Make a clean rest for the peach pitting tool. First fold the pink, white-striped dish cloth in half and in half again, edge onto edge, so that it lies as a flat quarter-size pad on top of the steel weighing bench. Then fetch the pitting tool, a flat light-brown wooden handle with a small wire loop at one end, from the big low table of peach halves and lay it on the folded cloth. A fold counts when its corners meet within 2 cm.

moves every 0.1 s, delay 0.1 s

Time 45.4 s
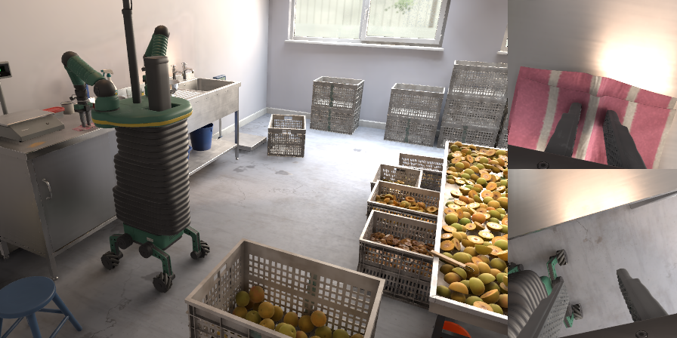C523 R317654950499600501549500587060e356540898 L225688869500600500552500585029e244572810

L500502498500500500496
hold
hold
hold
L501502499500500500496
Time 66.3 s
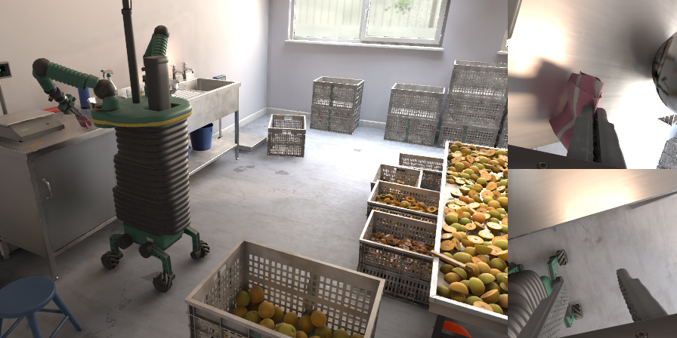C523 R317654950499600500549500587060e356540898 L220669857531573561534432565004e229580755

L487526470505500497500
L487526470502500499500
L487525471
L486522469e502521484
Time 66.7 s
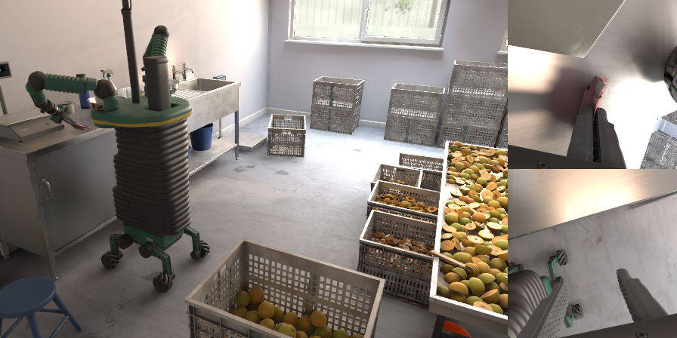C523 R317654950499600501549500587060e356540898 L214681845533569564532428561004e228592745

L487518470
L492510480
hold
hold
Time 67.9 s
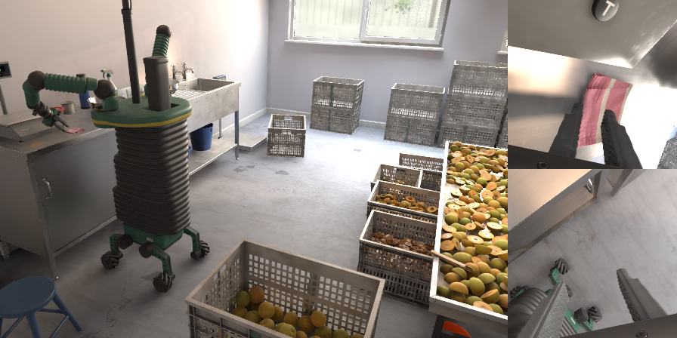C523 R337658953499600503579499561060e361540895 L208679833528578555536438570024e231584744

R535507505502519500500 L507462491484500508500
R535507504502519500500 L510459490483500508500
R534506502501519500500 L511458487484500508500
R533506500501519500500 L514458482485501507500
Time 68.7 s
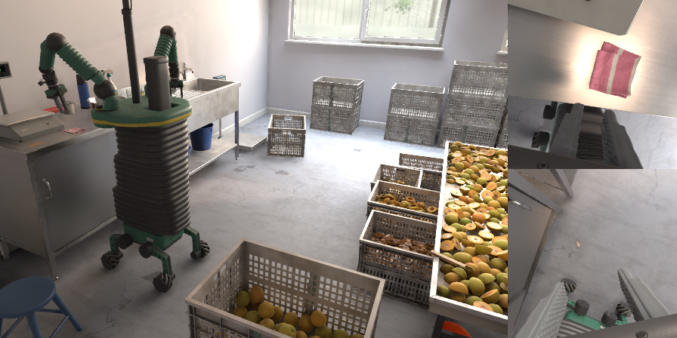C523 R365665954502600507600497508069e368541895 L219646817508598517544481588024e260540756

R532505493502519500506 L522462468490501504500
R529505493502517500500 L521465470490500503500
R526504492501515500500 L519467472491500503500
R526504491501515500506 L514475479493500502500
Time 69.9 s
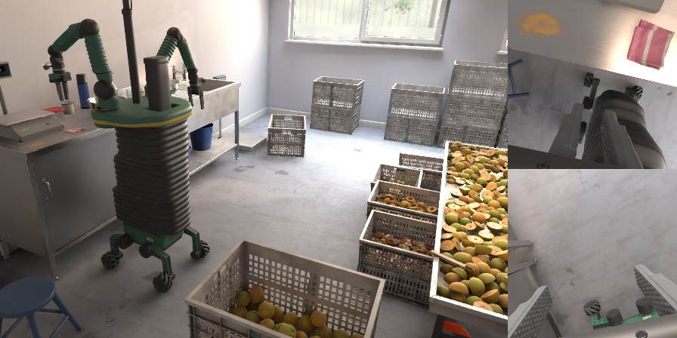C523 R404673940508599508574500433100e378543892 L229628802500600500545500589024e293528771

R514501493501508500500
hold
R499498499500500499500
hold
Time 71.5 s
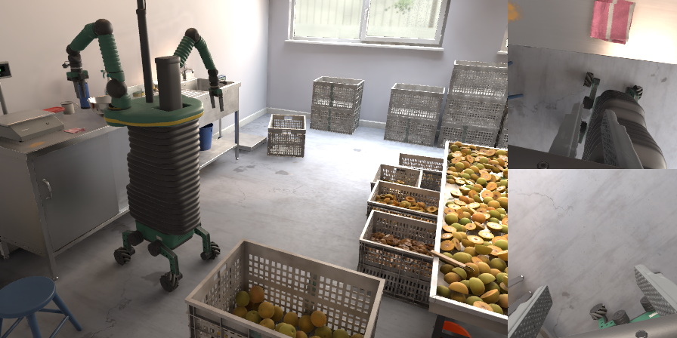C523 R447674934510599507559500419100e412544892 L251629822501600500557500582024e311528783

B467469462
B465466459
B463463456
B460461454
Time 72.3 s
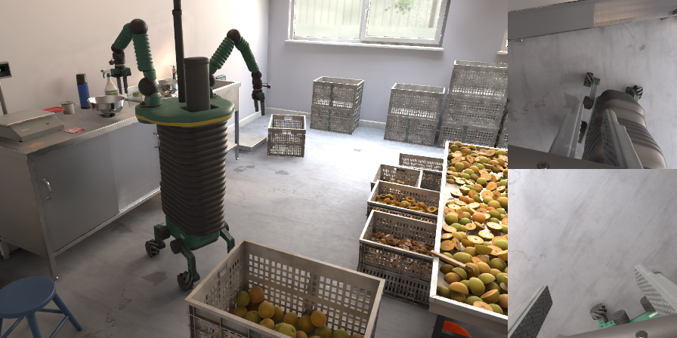C523 R527674906511599504533500406100e481544875 L308628854500600499578500563024e354528800

B451454443
B450453442
B449452441
B448451440
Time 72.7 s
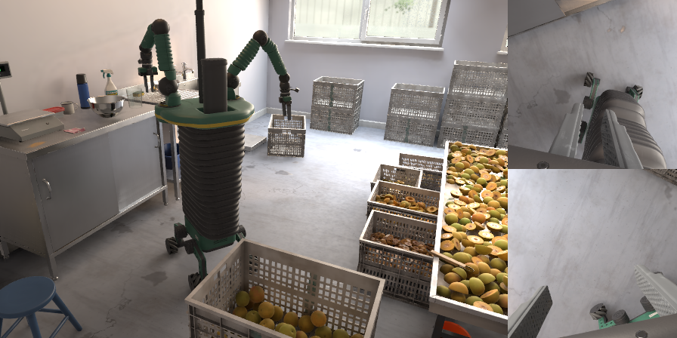C523 R572674877512599502516500401100e522543855 L348628865500600499588500548024e383528804

B447450440
B446450439
B446450438
B446450438
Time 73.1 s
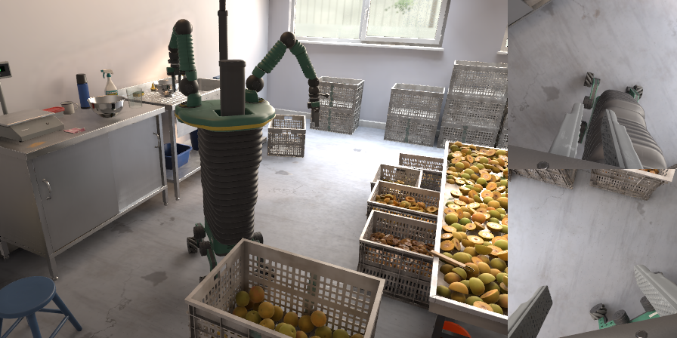C523 R614674838512599499497500400100e560543826 L391628869500600499595500531024e414528802

B447450439
B447450439
B447451440
B448452441
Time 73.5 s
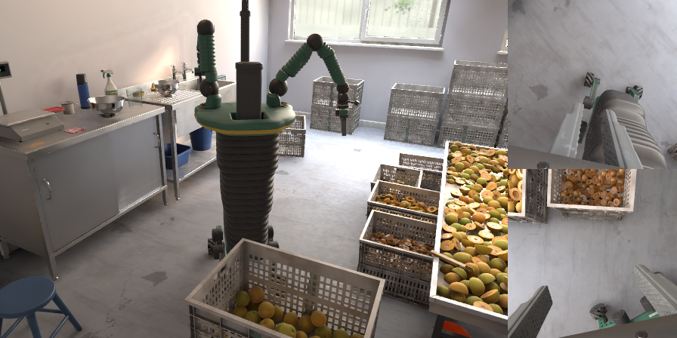C523 R647674792511599497478500402100e592543790 L434628865500600499599500512024e444528794

B450452442
B451453443
B452455444
B453456446
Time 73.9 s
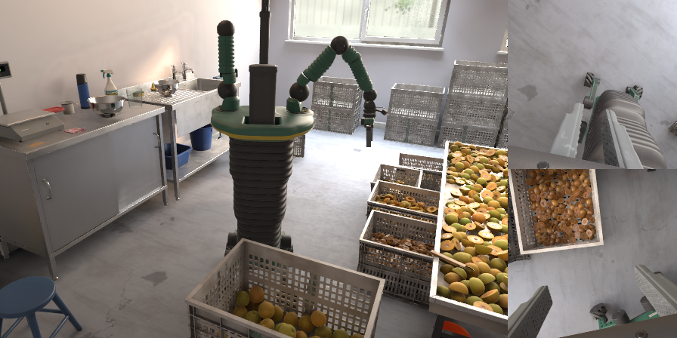C523 R670674744511599495461500408100e615543752 L473628853500600499600500494024e470528783

B455457448
B457459450
B459461453
B461463455
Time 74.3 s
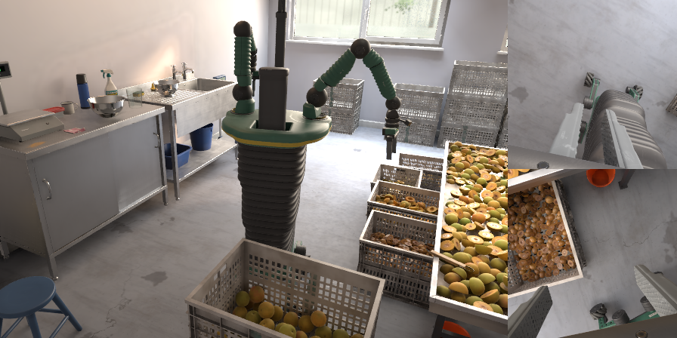C523 R682674699510599494447500415100e629543716 L505628837499600500598500479024e491528768

B464465458
B467468461
R498498500 B469470464
B472472467
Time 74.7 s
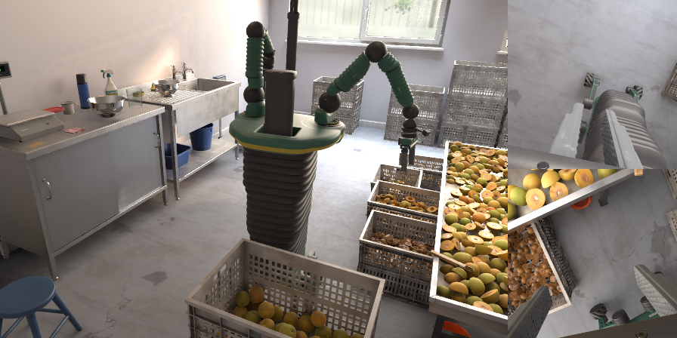C523 R687674662509599493437500422100e637543685 L529628822500600500594500467024e506528755

B475475470
B477478473
B480480477
B484483480
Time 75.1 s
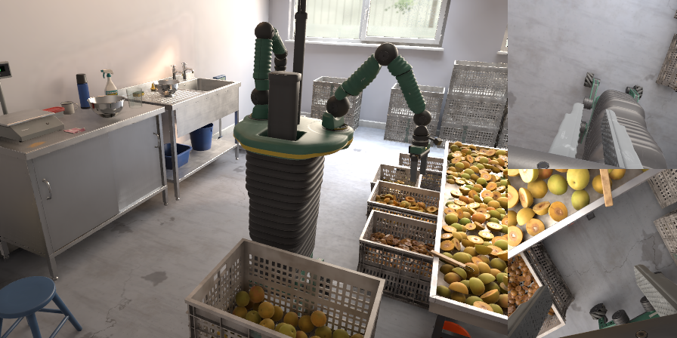C523 R688674637508599492431500428100e640543664 L543628809500600500591500459024e515528744

B487487484
B490490488
B493493491
B496496495
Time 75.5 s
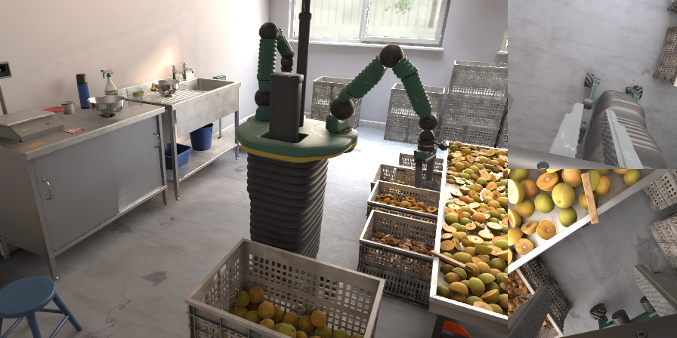C523 R687674625508599492428500431100e640543654 L550628803500600500589500455024e519528740

hold
hold
R506515492499500499492
R513532483499500499483
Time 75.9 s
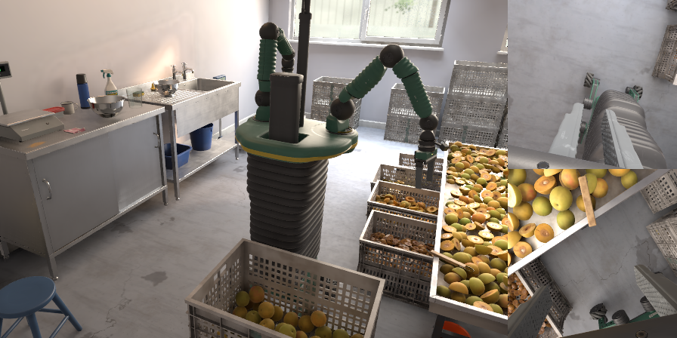C523 R688676623509599491428500431098e642545652 L550629803500600500589500455024e519528739

R517541478499500499500
R518541477499500499491
R517540478498500498500
R516539479498500498492
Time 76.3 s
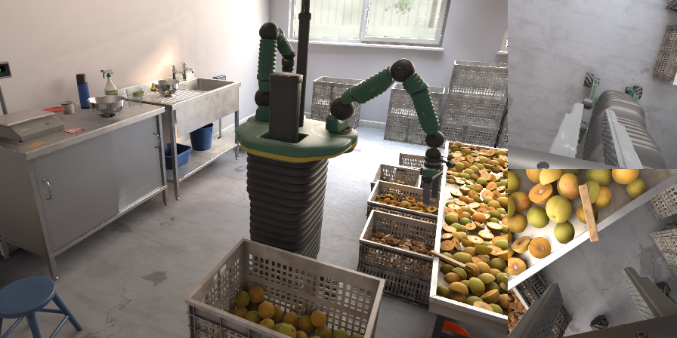C523 R695694614509599490428500431075e653560643 L551628802500600500589500455024e520528739

R515538480498500498500
R515538479498500498492
R516538478498500497500
R516539478498500497491
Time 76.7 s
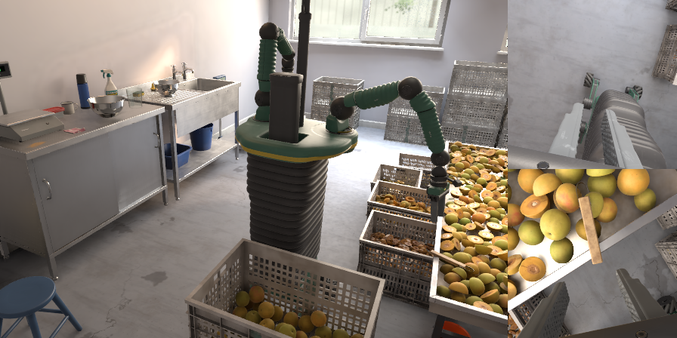C523 R702711605511599488428500431059e660578637 L550628803500600500589500455024e519528739

R516539479
R515536481498500498500
R510522488
hold
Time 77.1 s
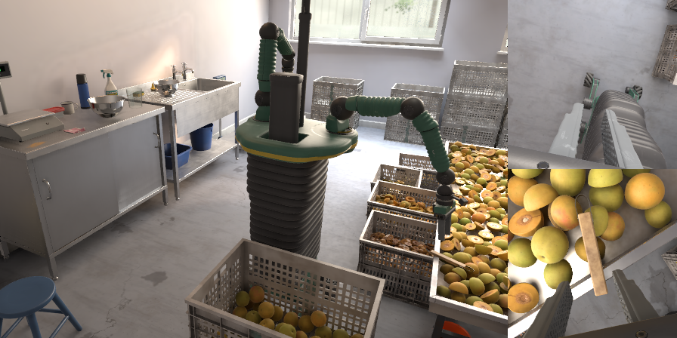C523 R708726598513598486428500431050e663595633 L550628803500600500589500455024e519528739

hold
hold
R499498500
hold
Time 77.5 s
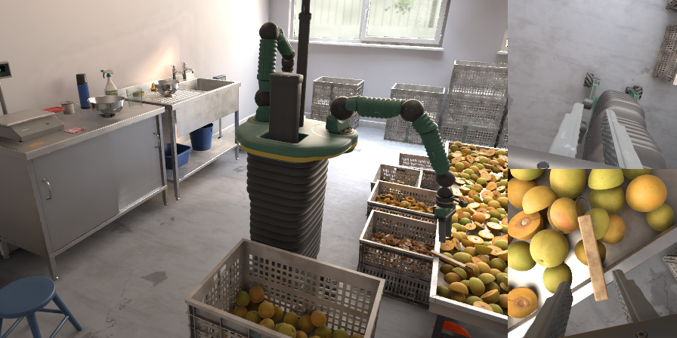C523 R708726597514598486428500431050e663595633 L550628803500600500589500455024e519528739

R500499499
R501499499
hold
hold
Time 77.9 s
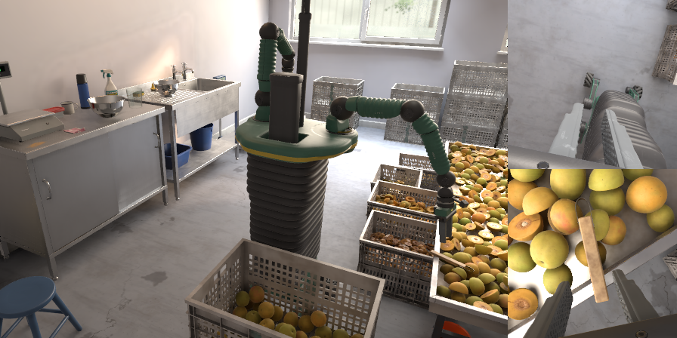C523 R709726597514598486428500431050e663595633 L550628803500600500589500455024e519528739

hold
R503514495500501500497
R507530490500501500494
R508536490
R507533491
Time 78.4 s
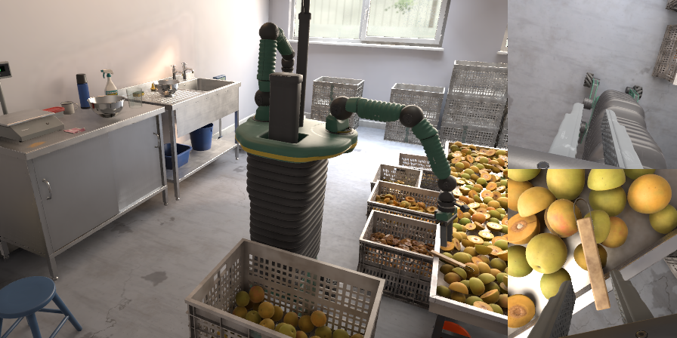C523 R711734595513598486427500431044e663608633 L550628803500600500589500455024e519528739

R505529493
R502523495
R500515498
R500508499
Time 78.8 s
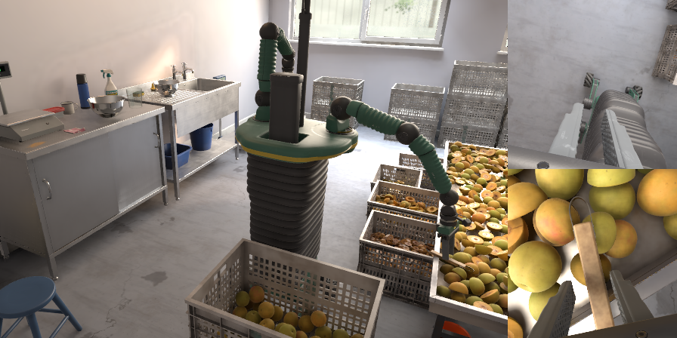C523 R713747592513598486427500431044e661622634 L550628803500600500589500455024e519528739

R500503500
hold
hold
R499497500500500499460
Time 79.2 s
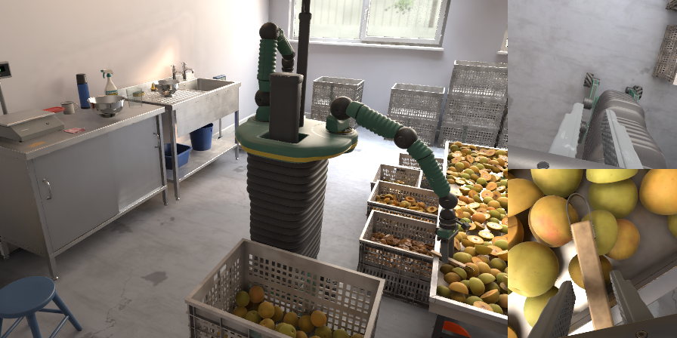C523 R713749592513598486427500431044e661624634 L550628803500600500589500455024e519528739

R499498500500500500460
R499498500500500500460
R499498500500500500470
hold
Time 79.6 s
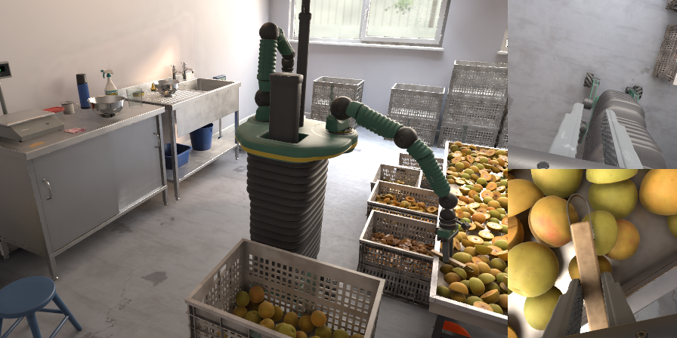C523 R713748592514598485427500431022e661624634 L550628803500600500589500455024e519528739

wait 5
R499498501
hold
hold
hold
R498482500
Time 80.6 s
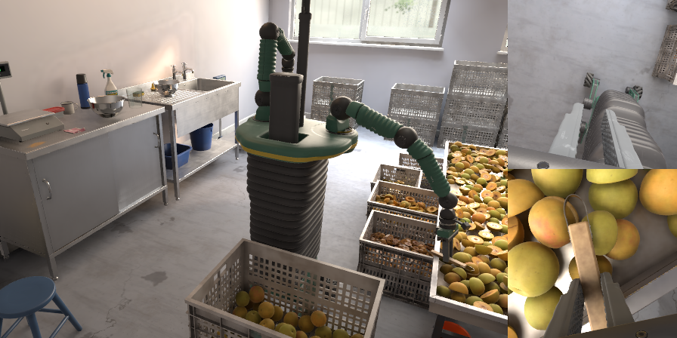C523 R713748592514598485427500431022e661624634 L550628803500600500589500455024e519528739

R499466501
R499460504
R499462511
R501464523501498500500e505459506
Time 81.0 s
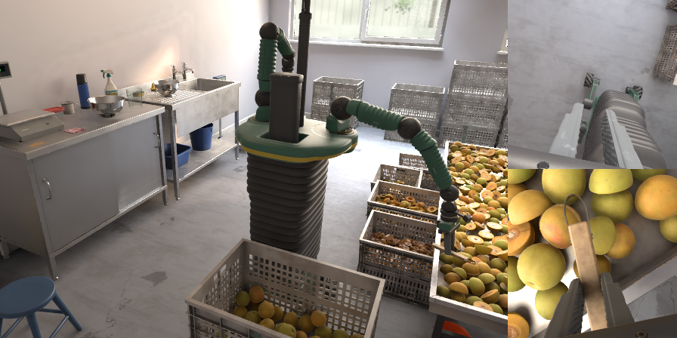C523 R713736593514598485427500431022e664606633 L550628803500600500589500455024e519528739

R504468536501496500500e508460515
R505472545500495501500e511464522
R504476549500495501500e512468527
R505478551500495500500
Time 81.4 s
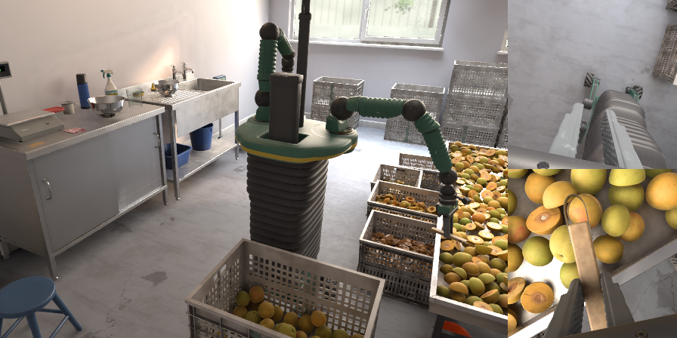C523 R715723609515598486431500427022e668590642 L550628803500600500589500455024e519528739

R505478551500495500500
R504478550501495501500
R504478549501495501500
R504478549500495500500
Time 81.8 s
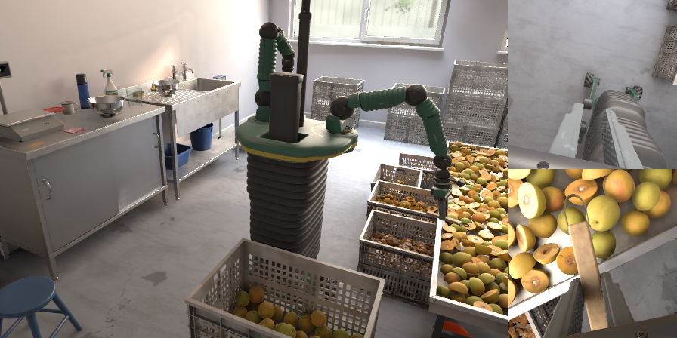C523 R718715630516598487437500423022e672578656 L550628803500600500589500455024e519528739

R505478549500495500500
R505478549500495500500
R504478549500495500500
R504478549501495500500
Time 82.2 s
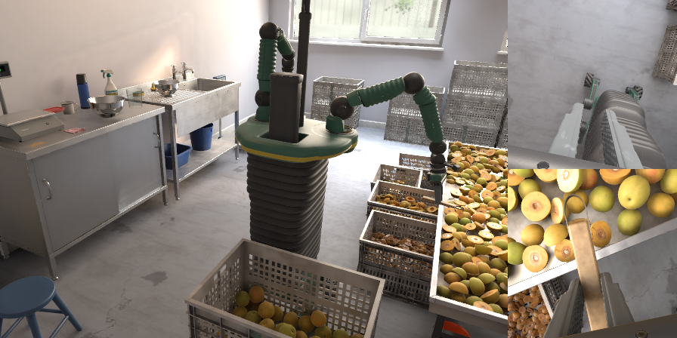C523 R721706651517598488443500418022e672570672 L550628803500600500589500455024e519528739

R504478549501495501500
R502478549500495501500
R499477549500495500500
R495477548500495500500
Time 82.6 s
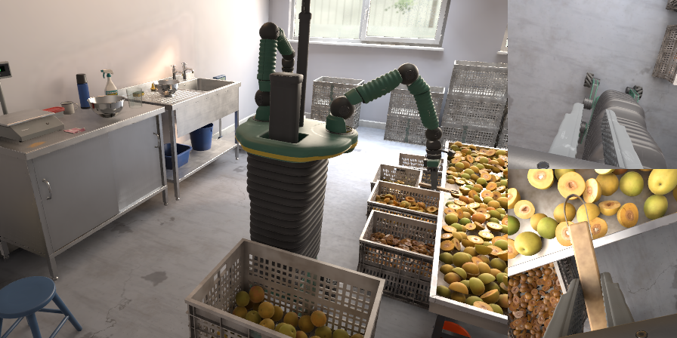C523 R723697673517598490449500414022e669563686 L550628803500600500589500455024e519528739

R492477547500495500500
R488476546500494500500
R484476546501494500500e481482519
R479476544501494500500e479482517
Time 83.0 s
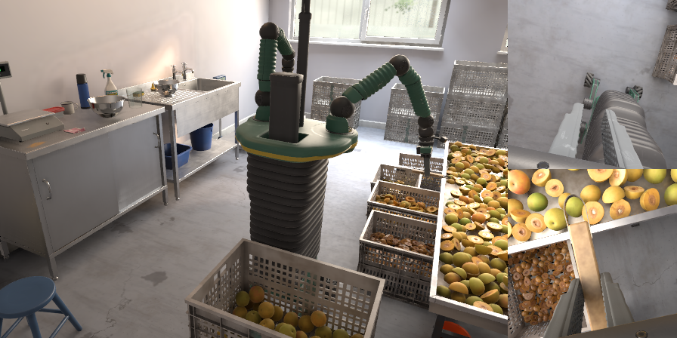C523 R719688693518598491456500410022e661555697 L550628803500600500589500455024e520528739

R476476542500494500500e477482518
R472477540500494500500e475482518
R469477538500494501500e473483515
R466478536500494501500
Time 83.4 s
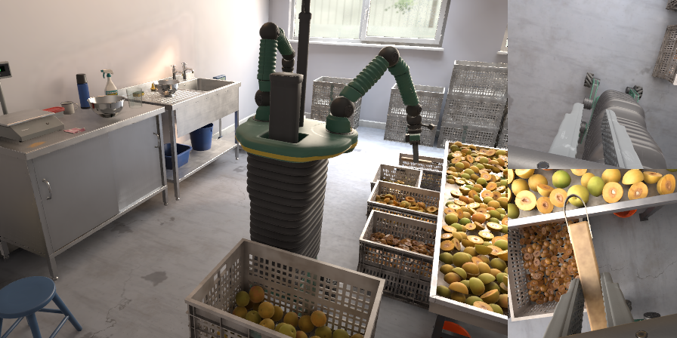C523 R709678711519598493464500407022e650547705 L550628803500600500589500455024e520528739

R463478534500494500500
R461479532500494500500
R461479532500494501500
R461479532500494501500
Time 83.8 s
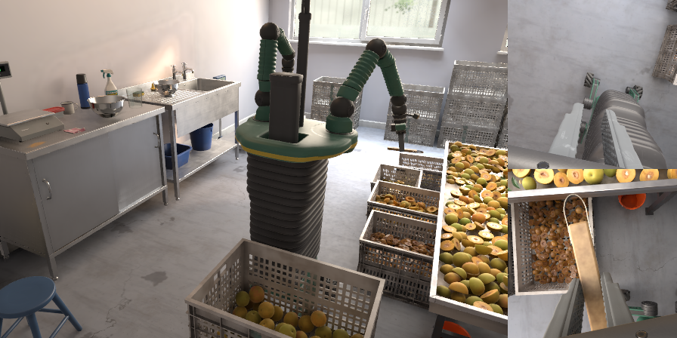C523 R694669726520598494473500404022e636540709 L550628803500600500589500455024e520528739

R461479532500494501500
R461479531500494500500
R461479531500494500500
R461479532501495501500
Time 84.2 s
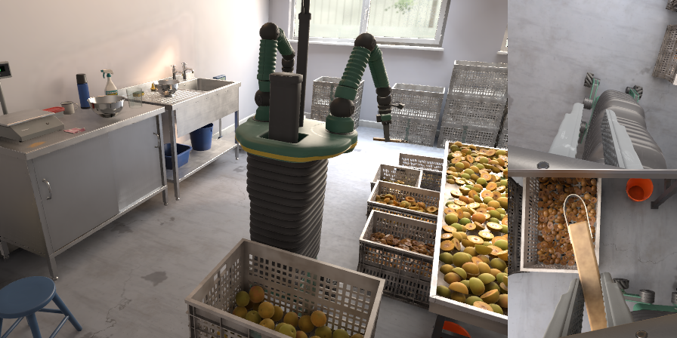C523 R678661741520598496482500402022e624535709 L550629803500600500589500455024e520528739

R461479532500495501500
R462479532500494500500
R465480530500494500500
R477487518
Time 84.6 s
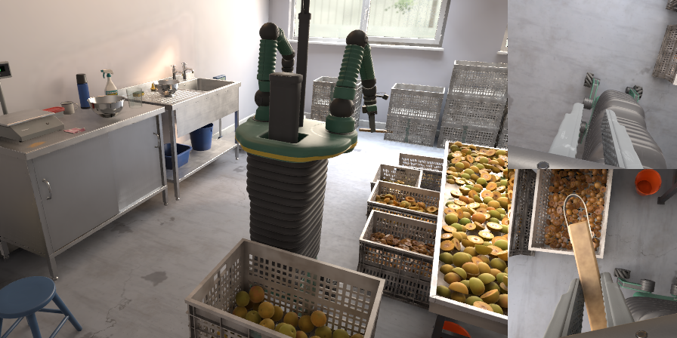C523 R662652755521598498490500401022e616532707 L550629803500600500589500455024e520528739

hold
hold
hold
hold
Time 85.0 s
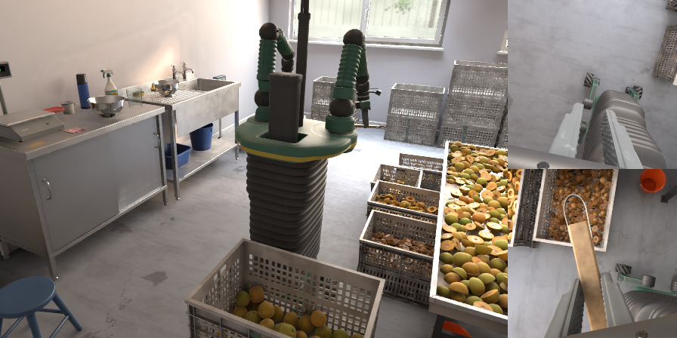C523 R658650758520598498491500400022e615532707 L550629803500600500589500455024e520528739

hold
R501499498
hold
hold
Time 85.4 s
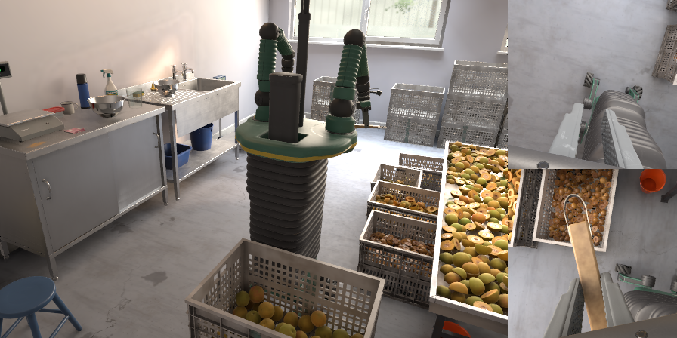C523 R658651758520598498491500400022e615532707 L550629803500600500589500455024e520528739

R500499499
hold
hold
B501501502
B503504505
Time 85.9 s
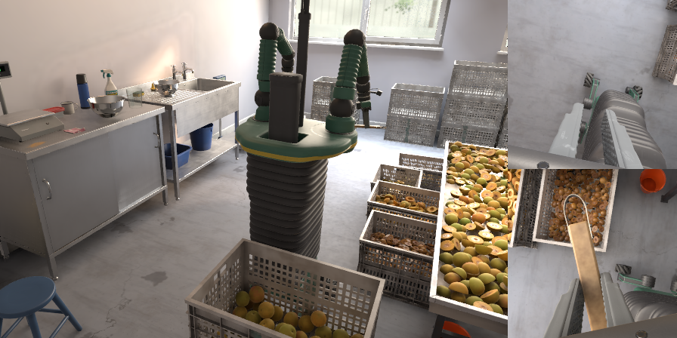C523 R658651758520598498492500400022e615532708 L550628803500600500589500455024e520528739

B506508510
B509512514
B511516518
B513519523
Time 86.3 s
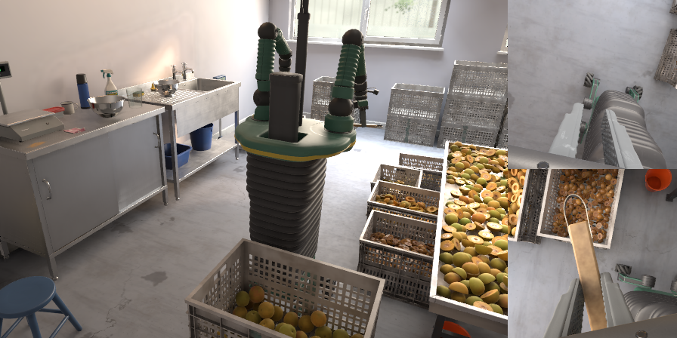C523 R654651767520598499496500400022e612532716 L543628808499600500591500459024e515528743

B516522527
R497498500 B519526530
B521529534
B522532539
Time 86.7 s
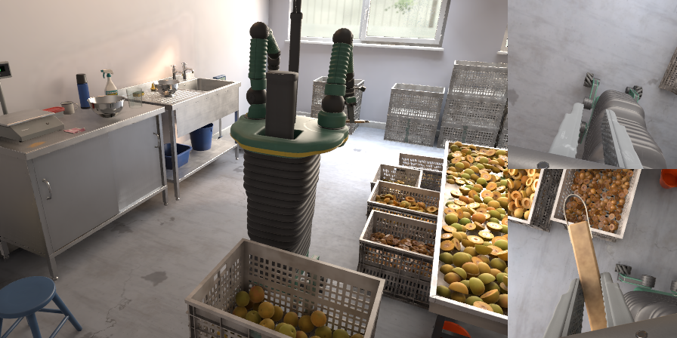C523 R639651789520598501505500400022e603532734 L526628819500600500595500468024e504528752

B524535542
B526538545
B528540549
B530543552
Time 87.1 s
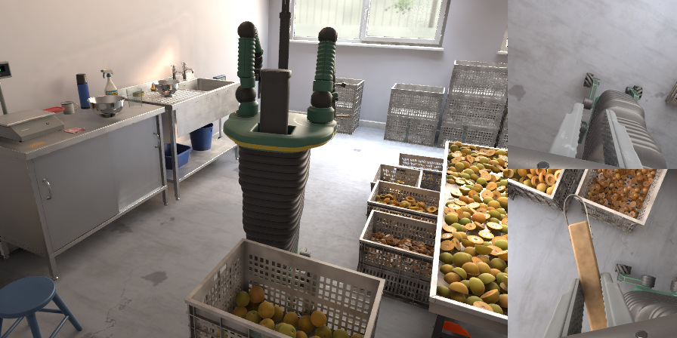C523 R616651818520598504519500402022e587532758 L499628832500600500598500481024e487528762

B532546554
B533549557
B534551560
B535553562
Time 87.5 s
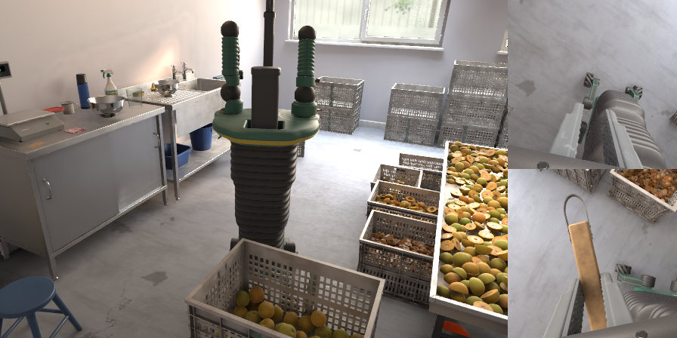C523 R580651850519598507536500407022e563532786 L463628844500600500600500499024e463528772

B536554564
B537556566
B538558568
B539559569
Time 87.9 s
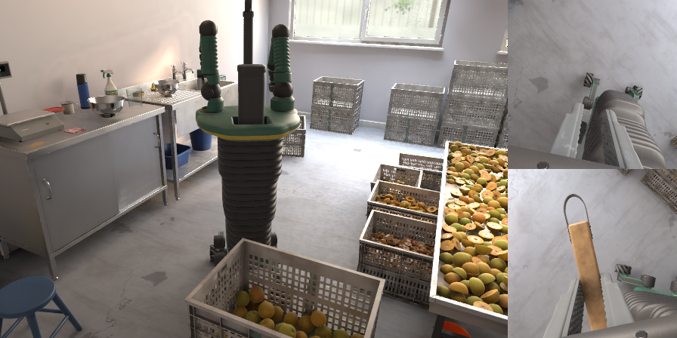C523 R532651878517598511554500416022e528532812 L419628848500600500598500519024e434528778

B540559570
B540560571
B540561572
B540562573
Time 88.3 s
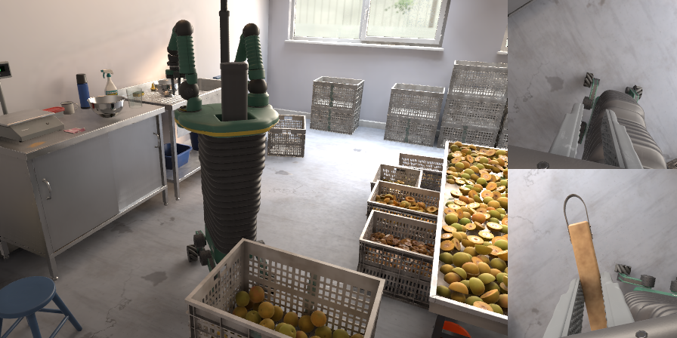C523 R475651897514598514572500430022e487532832 L372629843500600499591500541024e402528778

B540562572
B540562572
B540561572
B540560571
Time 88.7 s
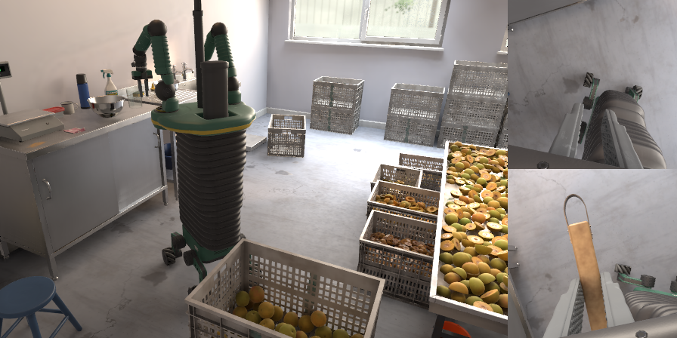C523 R415651903511598517585500448022e440532842 L326629826500600500580500560024e370528770

B540559570
B539559569
B538557567
B537556566
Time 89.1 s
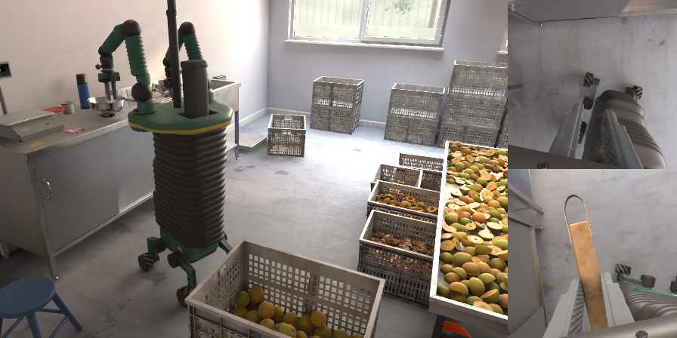C523 R357651896507598519595500467022e395532841 L287629802500600500565500576024e342528757

B536554564
B535553562
B534550559
B532548557
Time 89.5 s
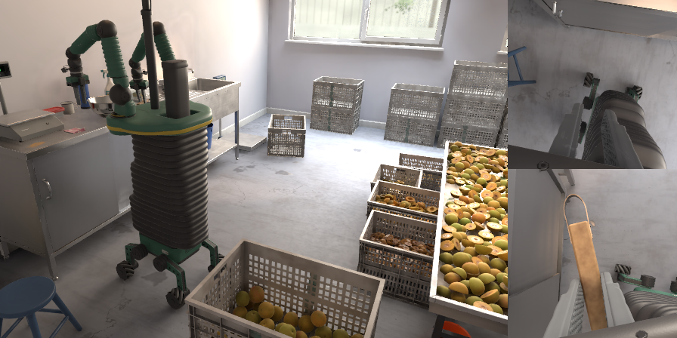C523 R307651878503598520599500486022e356532833 L256629773500600500549500587024e320528739

R502498499500499501500 B531546554
B529543551
B527540548
B526537545
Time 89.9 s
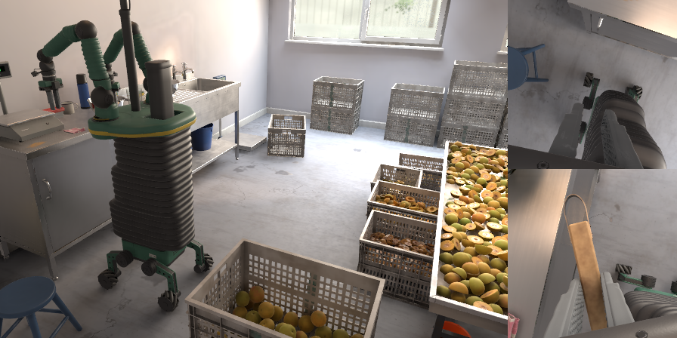C523 R270651857499598520600500503022e325532820 L236629744501600500535500594024e304528722

B525534541
B522531538
B520529534
B518525530
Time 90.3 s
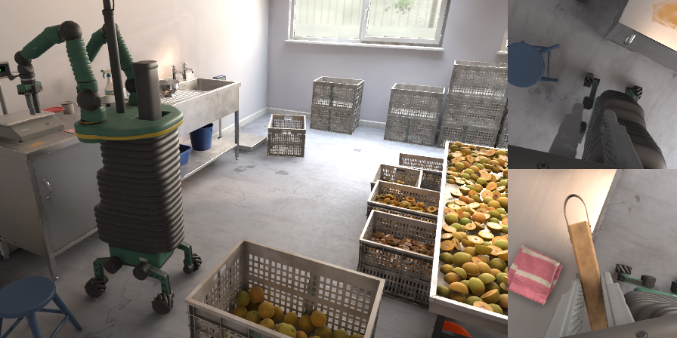C523 R244651837497598520599500515022e303532807 L224629721501600500523500597024e294528707

B515522526
B513518522
B511515518
B508511514
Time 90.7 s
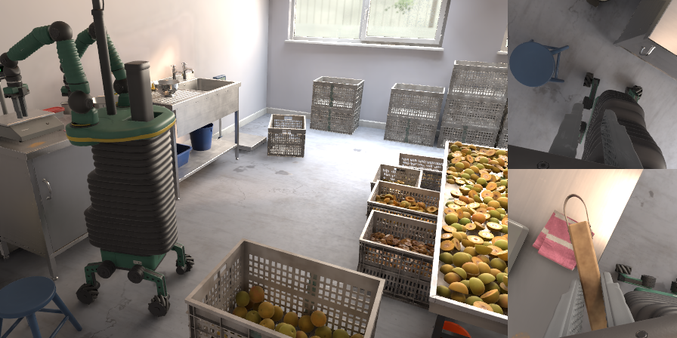C523 R230651824495598520598500522022e291532798 L219629707501600500516500599024e289528698

B505507509
B503504505
hold
hold
